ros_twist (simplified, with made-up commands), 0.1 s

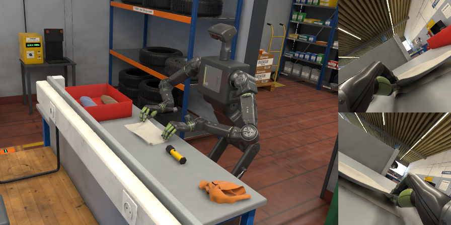R 491 -136 880, 71 18 -68, 69 -1 72, 0, tips 13 42 125, 22 49 125, 4 50 126, -13 46 122, -28 49 109. L 488 103 879, 70 -18 -69, -70 0 -71, 0, tips 15 -39 126, 22 -50 126, 3 -49 126, -12 -47 122, -28 -49 110. Base. Camera 1431 1526 1670, -52 -77 -36, -84 53 8

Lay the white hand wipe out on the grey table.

right_twist: {linear: {x: -0.010, y: 0.002, z: -0.021}, angular: {x: 0.00, y: 0.00, z: 0.00}}
right_gripper: {position: 0.000}
right_thumb: {thumb_x: 0.000, thumb_y: 0.000, thumb_z: 0.000}
right_index: {index_x: 0.000, index_y: 0.000, index_z: 0.000}
right_middle: {middle_x: 0.000, middle_y: 0.000, middle_z: 0.000}
right_ring: {ring_x: 0.000, ring_y: 0.000, ring_z: 0.000}
right_little: {little_x: 0.000, little_y: 0.000, little_z: 0.000}
left_twist: {linear: {x: 0.022, y: 0.001, z: -0.012}, angular: {x: 0.00, y: 0.00, z: 0.00}}
left_gripper: {position: 0.000}
left_thumb: {thumb_x: 0.000, thumb_y: 0.000, thumb_z: 0.000}
left_index: {index_x: 0.000, index_y: 0.000, index_z: 0.000}
left_middle: {middle_x: 0.000, middle_y: 0.000, middle_z: 0.000}
left_ring: {ring_x: 0.000, ring_y: 0.000, ring_z: 0.000}
left_little: {little_x: 0.000, little_y: 0.000, little_z: 0.000}
cmd_vel: {linear: {x: 0.000, y: 0.000}, angular: {z: 0.00}}
